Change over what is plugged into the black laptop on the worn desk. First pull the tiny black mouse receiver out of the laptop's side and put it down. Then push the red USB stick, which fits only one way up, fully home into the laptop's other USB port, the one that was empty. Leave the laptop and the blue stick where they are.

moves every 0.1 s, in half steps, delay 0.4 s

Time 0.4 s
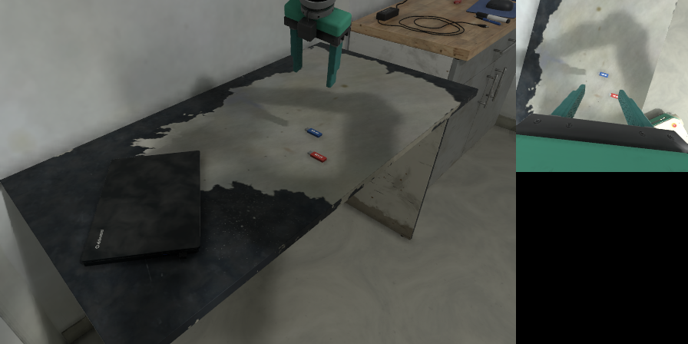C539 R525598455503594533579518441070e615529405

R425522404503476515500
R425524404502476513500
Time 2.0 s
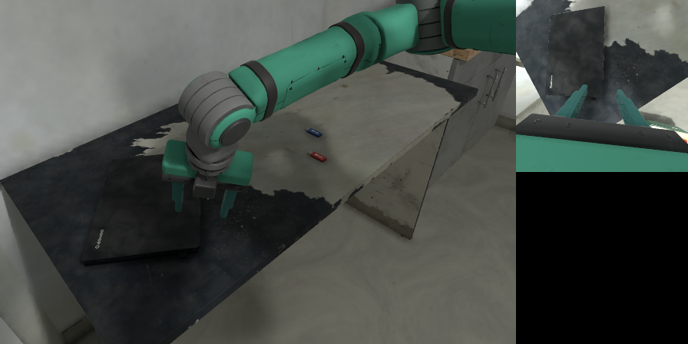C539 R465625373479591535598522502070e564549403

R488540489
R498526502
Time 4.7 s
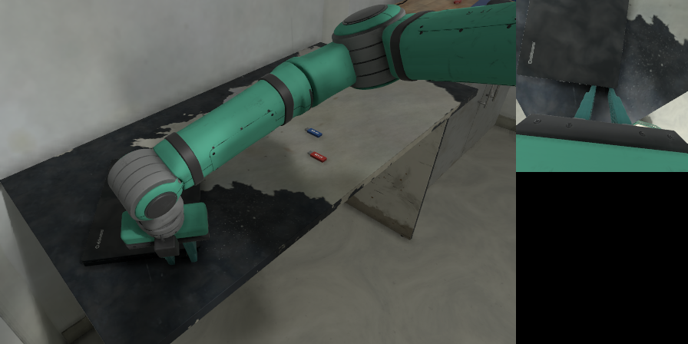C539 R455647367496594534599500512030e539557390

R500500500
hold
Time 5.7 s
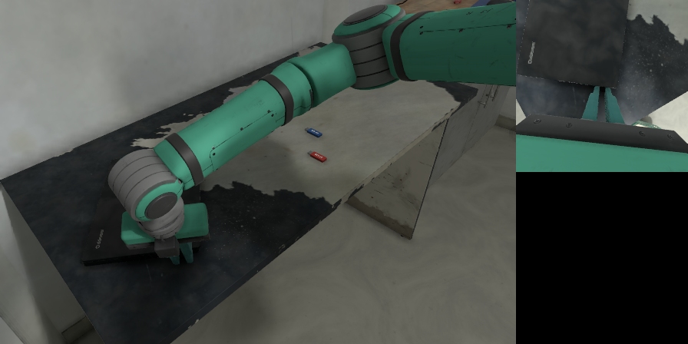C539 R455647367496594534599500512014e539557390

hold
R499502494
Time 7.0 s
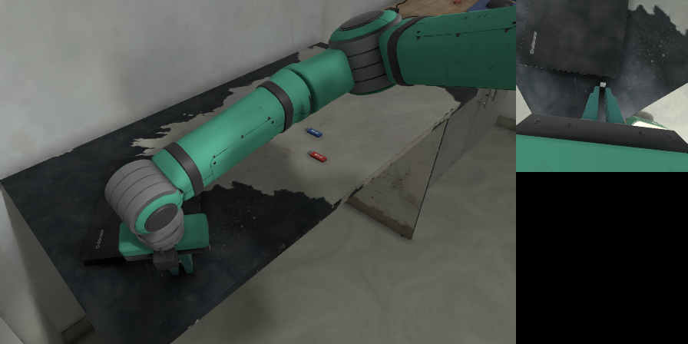C539 R456647360496594534599500512014e537558389

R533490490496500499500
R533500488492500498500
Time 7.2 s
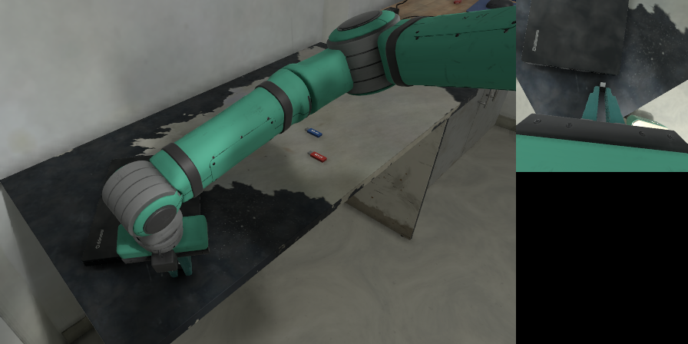C539 R456646359496594534599500512014e537558389

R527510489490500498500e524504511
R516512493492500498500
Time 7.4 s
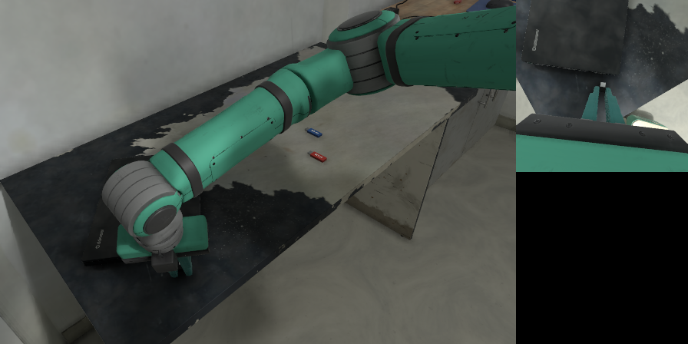C539 R456646359496594534599500512015e537558389

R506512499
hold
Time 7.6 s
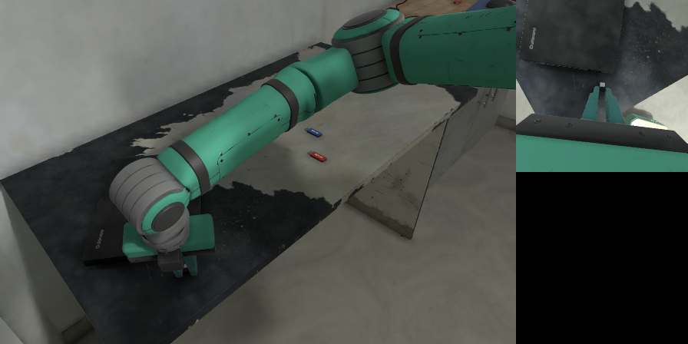C539 R460645357496594533599500512015e539558390

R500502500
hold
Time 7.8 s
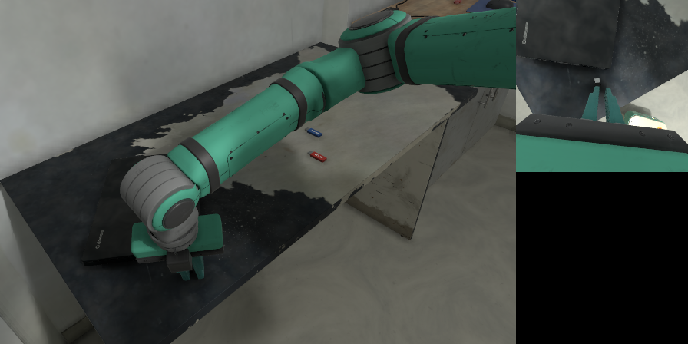C539 R463646356496596529599500512014e542559391

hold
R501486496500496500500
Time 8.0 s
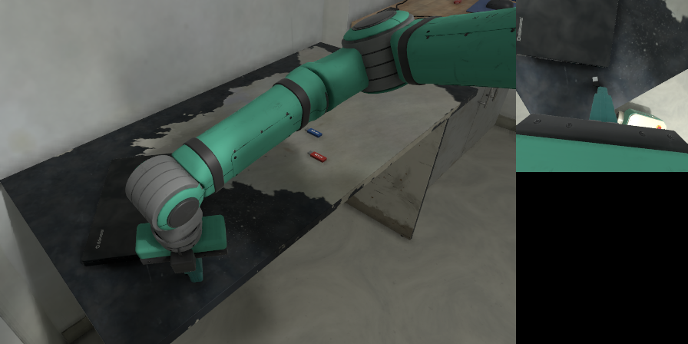C539 R463647356497596528599500512000e543559392

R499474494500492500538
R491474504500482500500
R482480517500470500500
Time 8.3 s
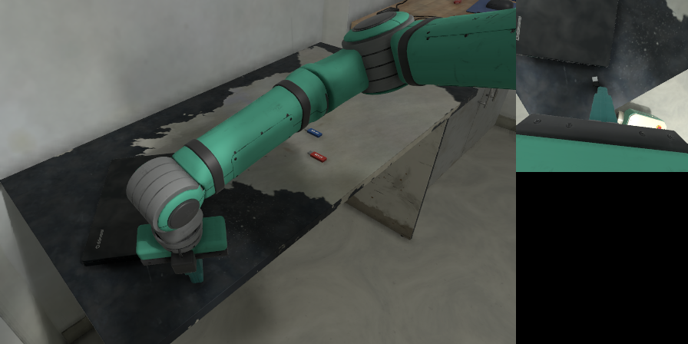C539 R463648356497596527599500512000e543560392

R480492520500468500500
R480504518500474500497
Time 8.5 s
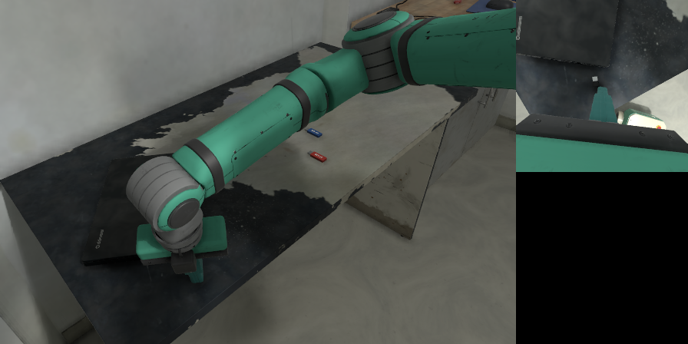C539 R464646356496596527599500513000e543559392

R485514513500484500500
R494518509500494500496
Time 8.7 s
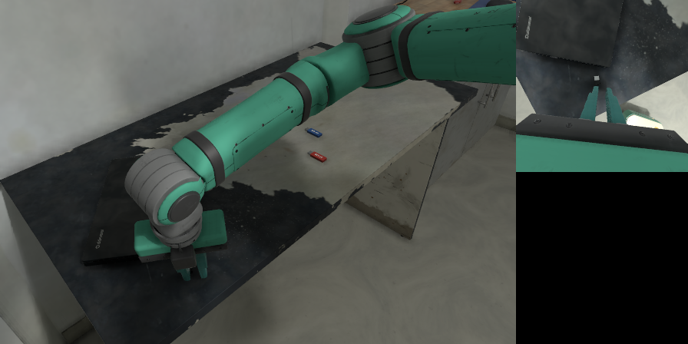C539 R463643356495596527598500519033e543557393

R499518506
R499516504
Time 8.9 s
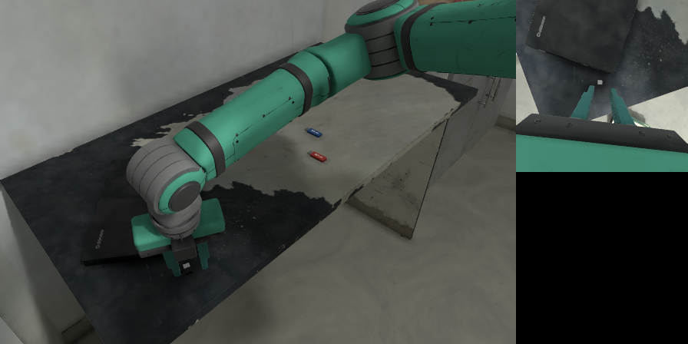C539 R460642358491596526595500531038e544554394

R500512502
R500506502
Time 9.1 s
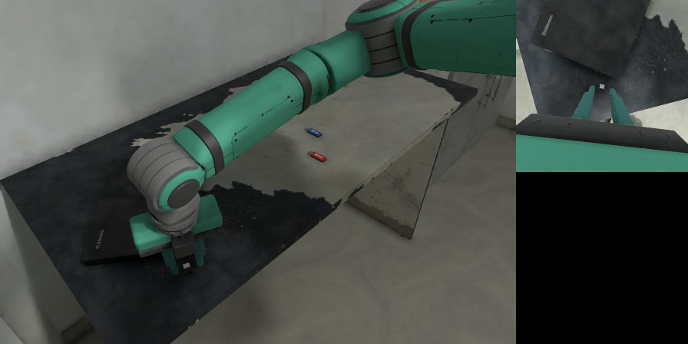C539 R459644360490596526593500538035e544554394

R500502502
hold
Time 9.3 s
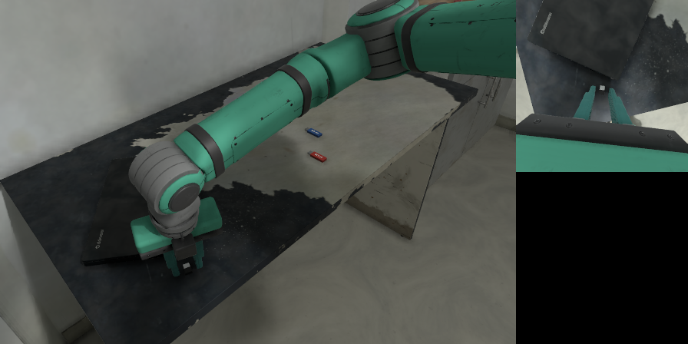C539 R458646360490596526592500538032e544555394

R500500500500500500468
hold
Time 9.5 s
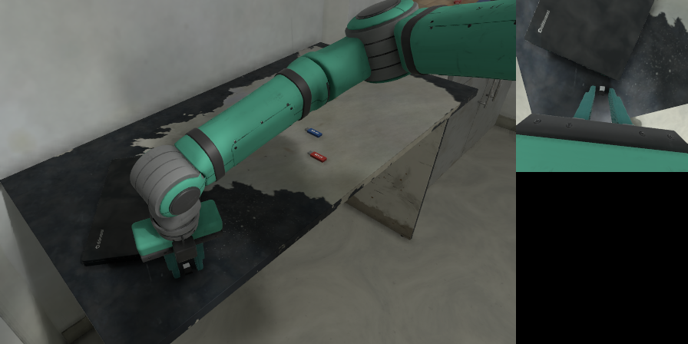C539 R458647360490596526592500538032e544556394

hold
hold
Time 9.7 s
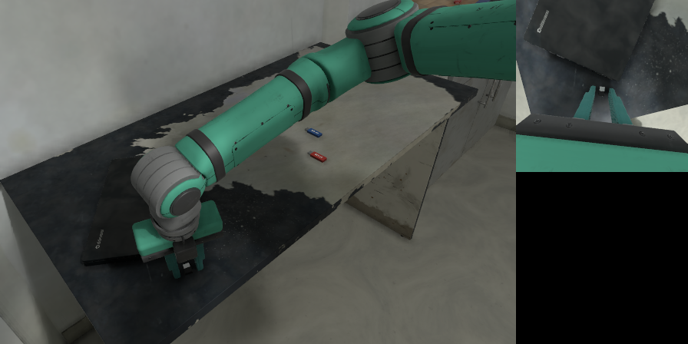C539 R458648361490596526592500538032e544556394

hold
hold
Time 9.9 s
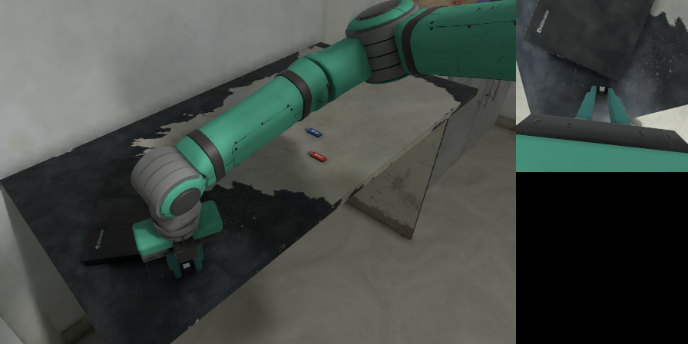C539 R458648361490596526592500538014e544556394

R516488499
R535480499e525486517
R541490498e529490516
R537506497e526500511
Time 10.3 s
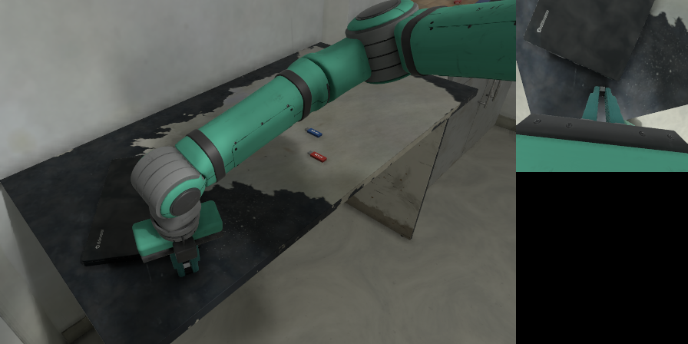C539 R458648361490596526592500538014e544556394

R525512499
R512512500
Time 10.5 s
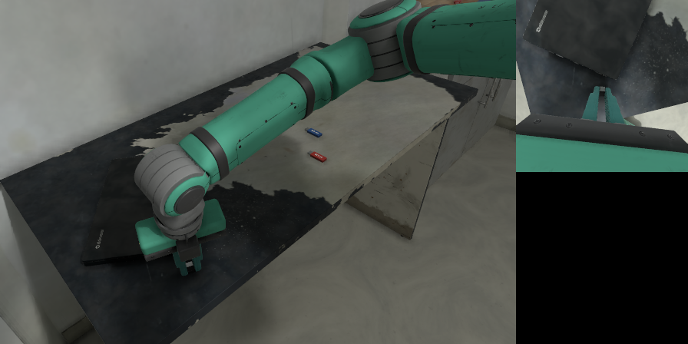C539 R461646360489596526592500538014e545556394

hold
R500502500
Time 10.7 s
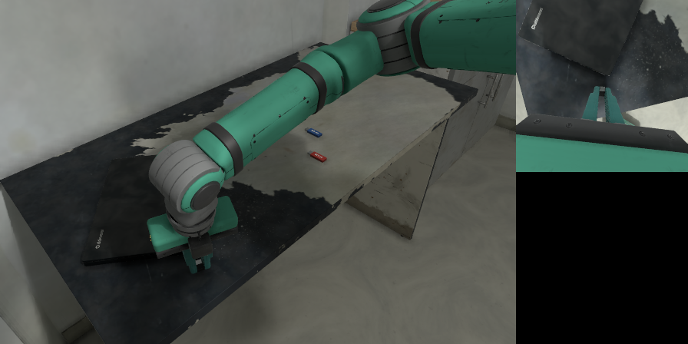C539 R465645360489596526592500538014e549554396

hold
hold
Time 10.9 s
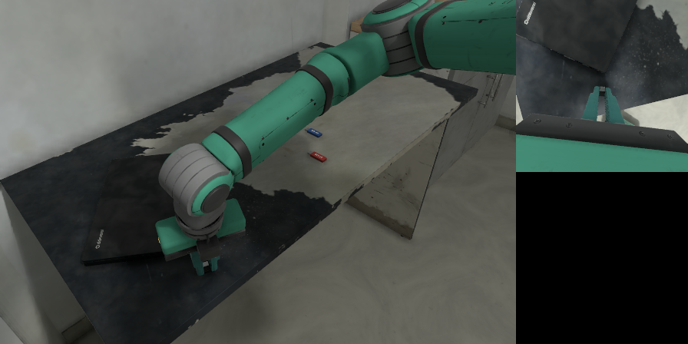C539 R467647360490596526592500538014e551555397

R500500500500500500514
hold
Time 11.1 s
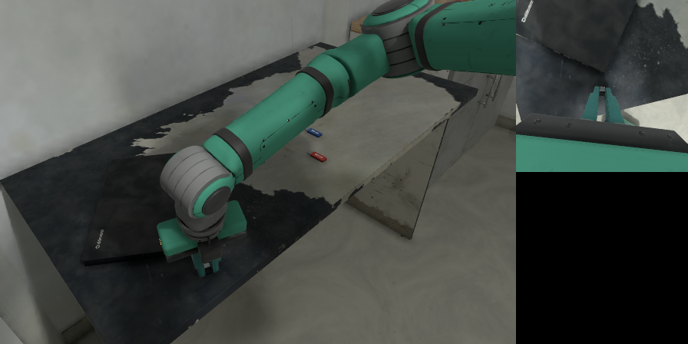C539 R468648360490596526593500538014e551555397

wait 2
R500484500
R502458502
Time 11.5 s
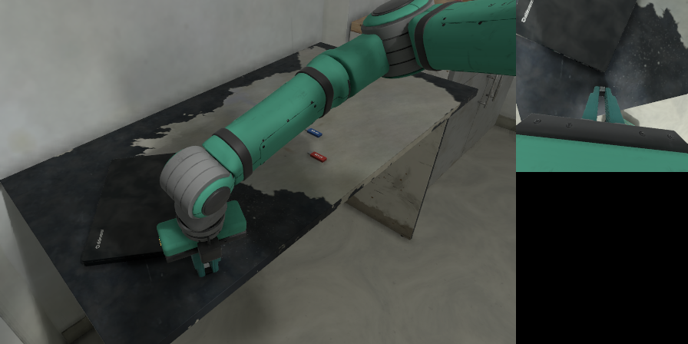C539 R468648360490596526593500538018e551555397

R514446521501496506522
R537450552501492515500
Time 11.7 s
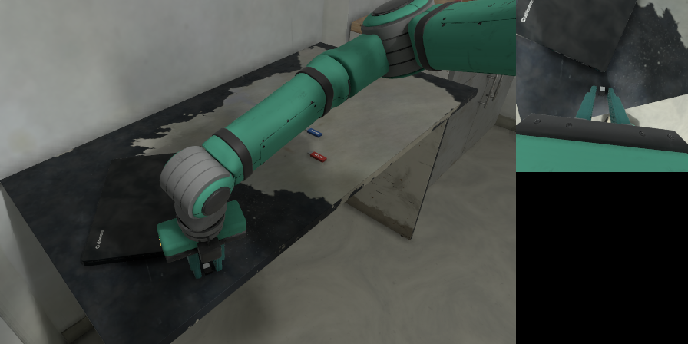C539 R468648360490596526593500538028e551555397

R556460578504488519500
R566474591506486520500e646468533
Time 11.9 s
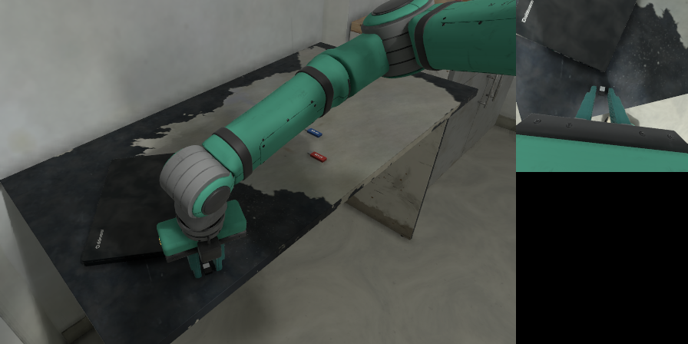C539 R468646360490596526592500538028e551555397

R572482598509486516500e644464523
R576486599511488508500e630460512
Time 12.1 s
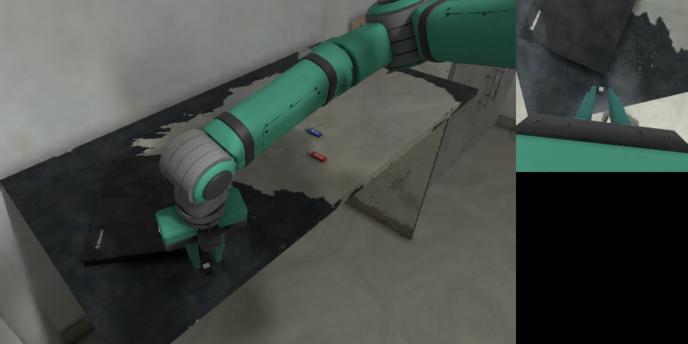C539 R469640362487596526592501539032e554551399

R576490599512490502500e611458504
R578492599513490496500
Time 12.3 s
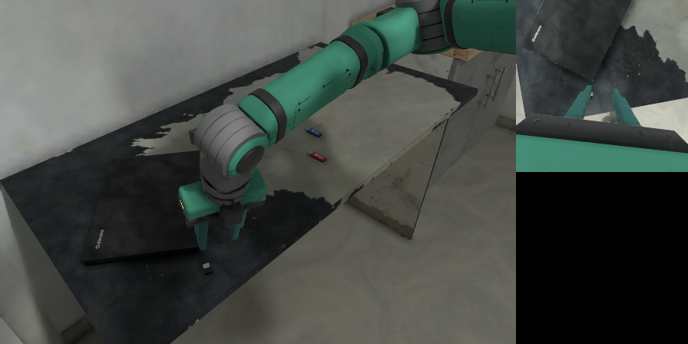C539 R475636371479594527590507543050e568548404

R580494600512490492500
R580498600510492490500
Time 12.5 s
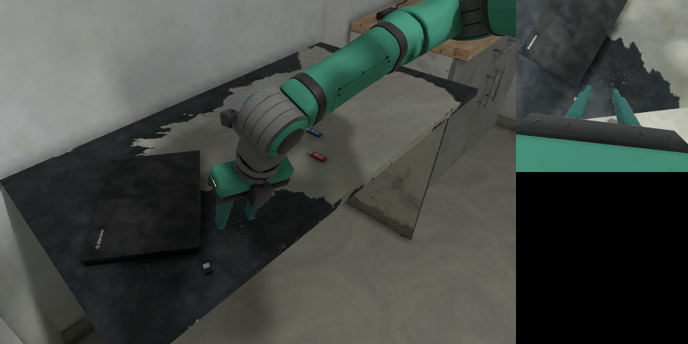C539 R483634382472592529587512548050e585544407

R580504600508492489500
R578506599506490491500
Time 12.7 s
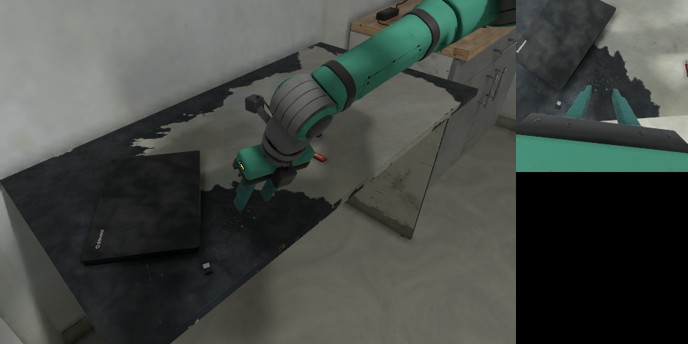C539 R491632392469590531585511552050e597539407

R579508597503490495500
R577508597502488498500
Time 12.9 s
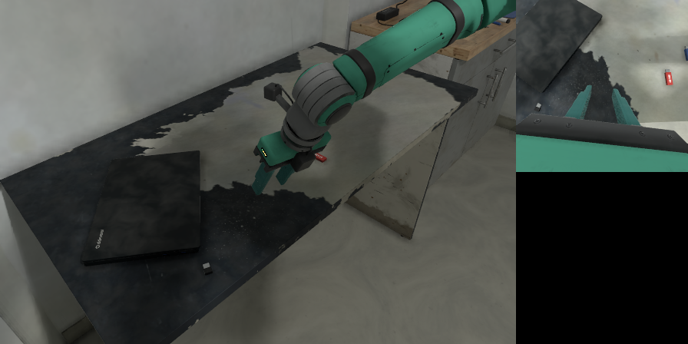C539 R500632404470589534582506556050e607534407

R572514590500488502500
R564520580499490504500
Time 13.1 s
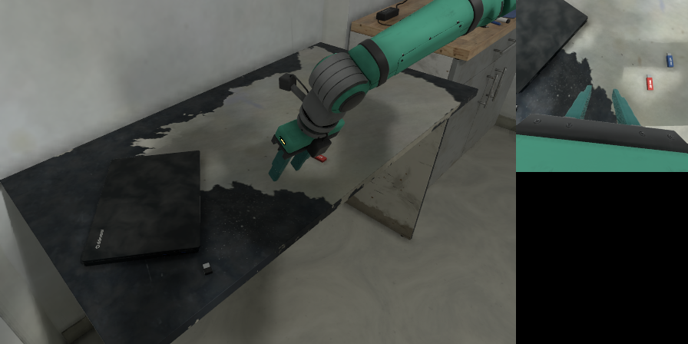C539 R508632415473589537581501559050e614529406

R546528558499492504500
R521534527
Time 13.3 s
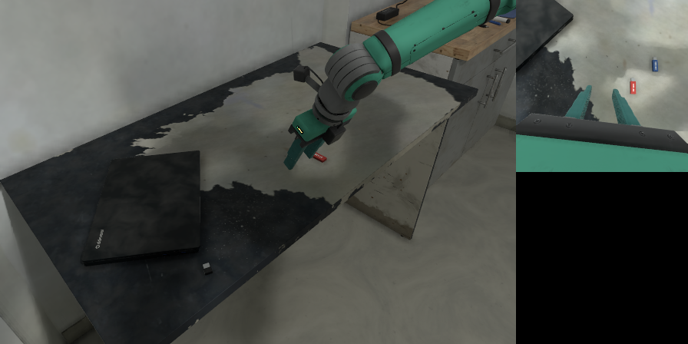C539 R517633426473589537578498562050e622524404

R505528507
R500514500
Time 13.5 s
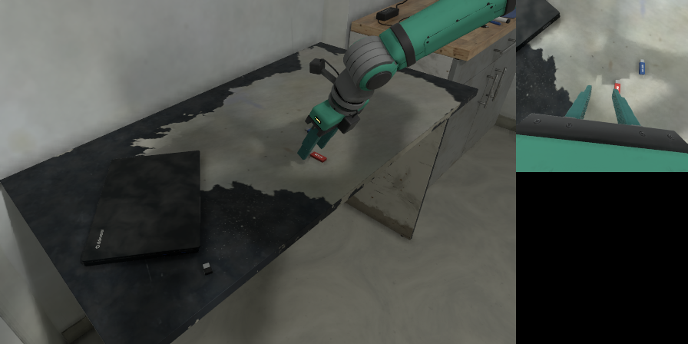C539 R525635436471589535575498566050e628521402

hold
hold
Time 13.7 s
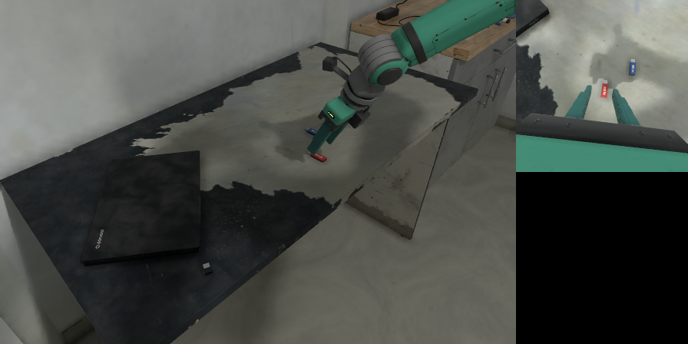C539 R530638443469589534573500568050e631521400

hold
R495514505500500502484
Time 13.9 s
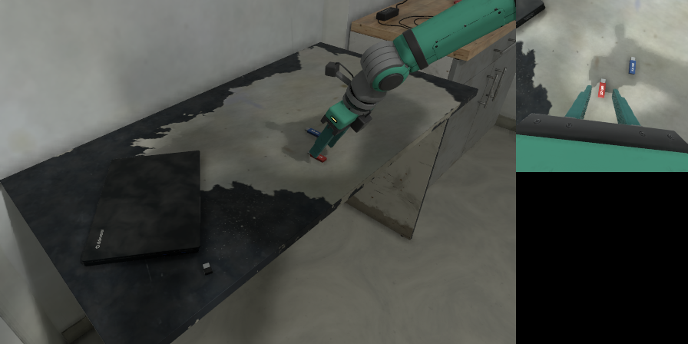C539 R531641444468589534573500569050e631523400

R491526513
R491526513
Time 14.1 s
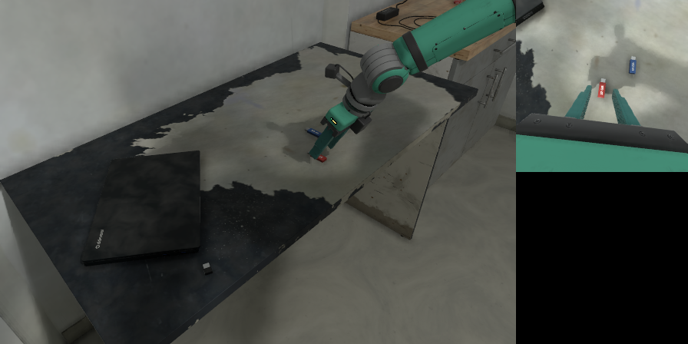C539 R531641444468589534573500569050e631524400

R494520509
hold
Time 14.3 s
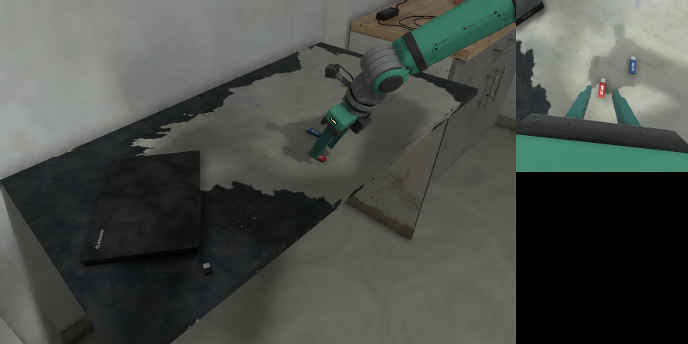C539 R531642444468588534573500569045e631524400

R500502502
R500500500502500500466
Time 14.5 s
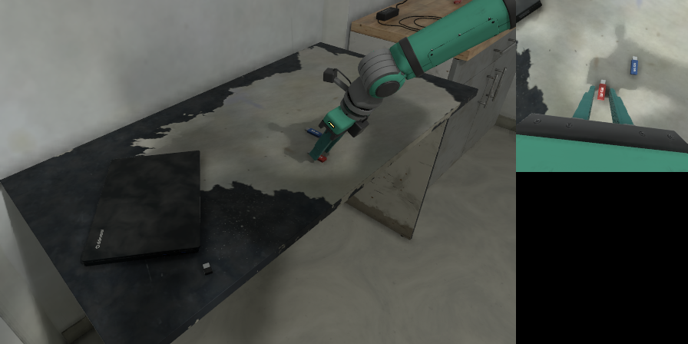C539 R530645445468588534573501569034e630526401

hold
hold
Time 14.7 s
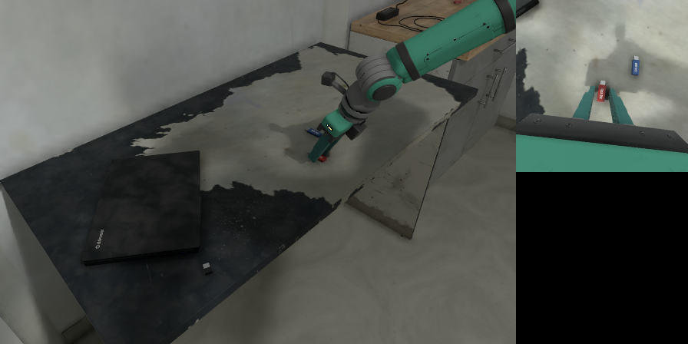C539 R529647446468588534573501569034e629528401

hold
hold
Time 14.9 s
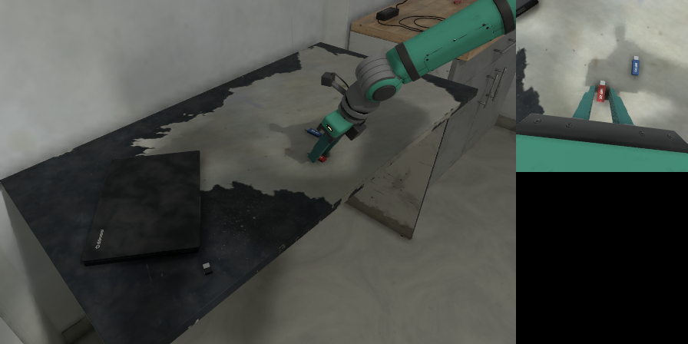C539 R529647446468588534573500569034e629528401

hold
R498472500
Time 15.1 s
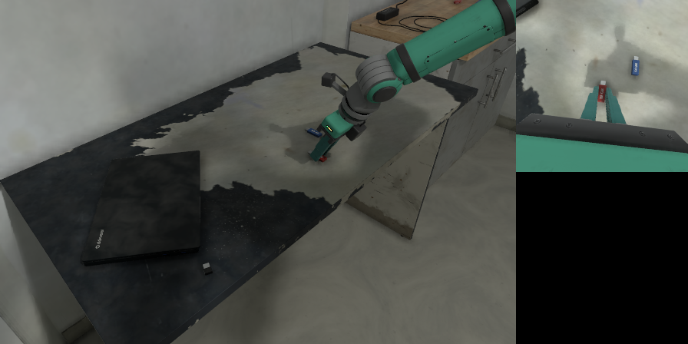C539 R529647446467588534573500569017e629529401

R495446495
R475442471501506496500
R450452443501510496500
R430466423501514496500e449502518
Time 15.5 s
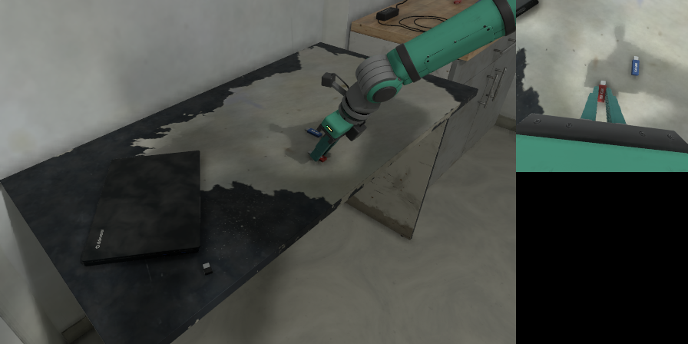C539 R529647446467588534573500569017e629529401

R421480413500514498500
R416488410498514502500
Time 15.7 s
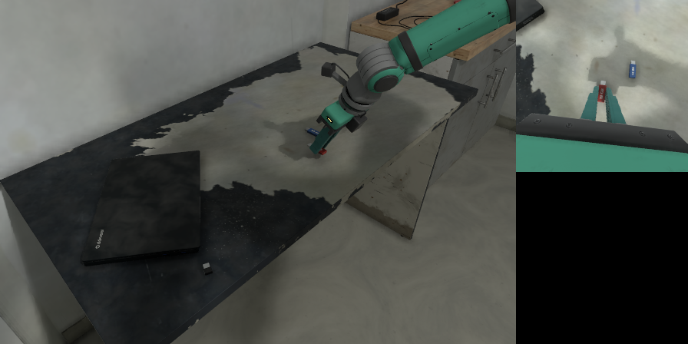C539 R528640445468588535573500568017e630524401

R416490408495514507500
R415492406492512511500
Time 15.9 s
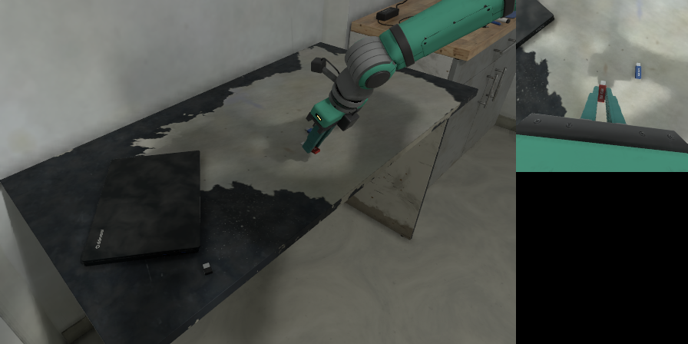C539 R522635437471588537576498565017e627523402

R415494406491510513500
R414496407489510514500
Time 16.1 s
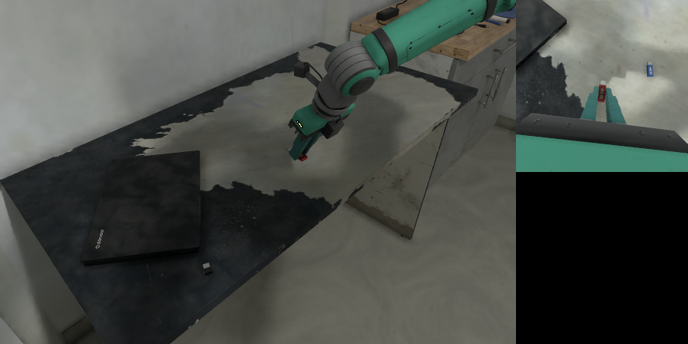C539 R513633427473588538580498560017e620525404

R414498407489510514500
R416500408490510510500
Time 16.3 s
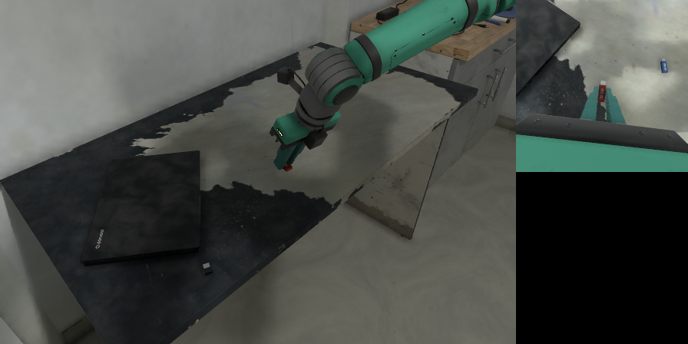C539 R504632417472589537583502556017e612529406

R417504406490512508500
R418508408493512505500e388540490
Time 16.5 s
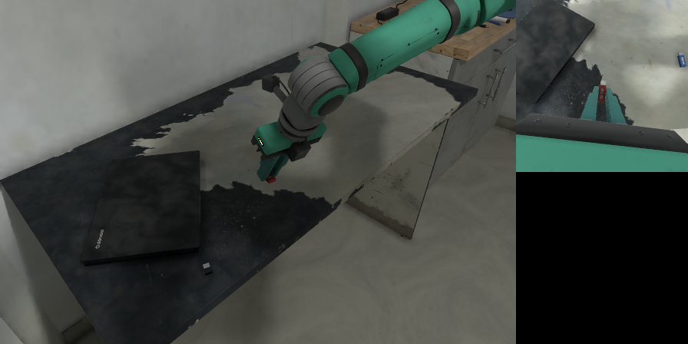C539 R494631406470589535585508552017e605534407

R418508408496514499500
R420510409502516492500
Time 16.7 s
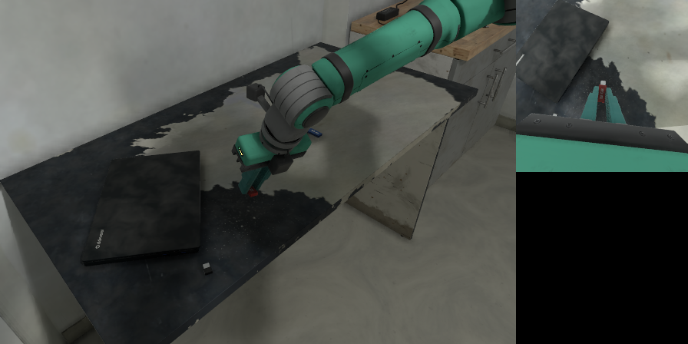C539 R485631396467588533586515548017e598540407

R423512413507518487500
R425514416513518484500
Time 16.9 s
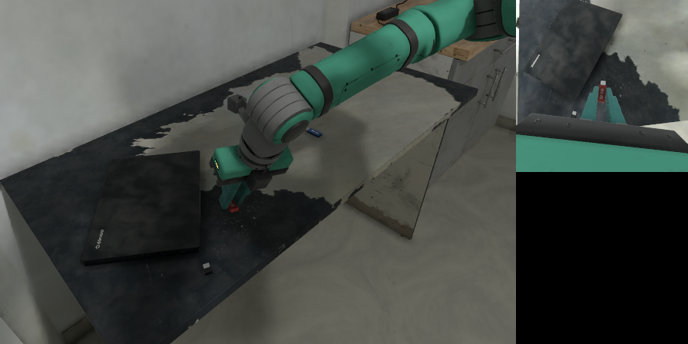C539 R476632385466589531588519543017e587546406

R432518423516518483500
R451534451513514486500
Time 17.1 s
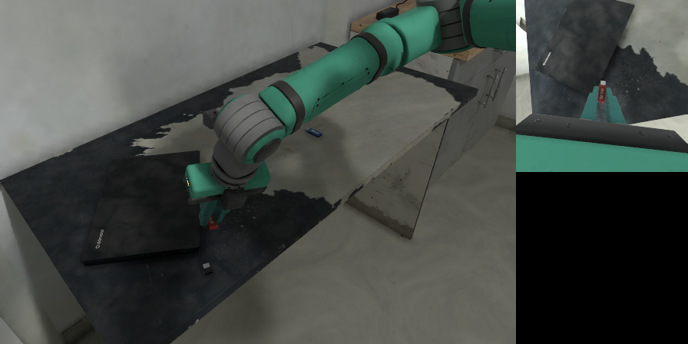C539 R467633375469590532591518538017e573550404

R471548484507508493500
R485546503504504499500
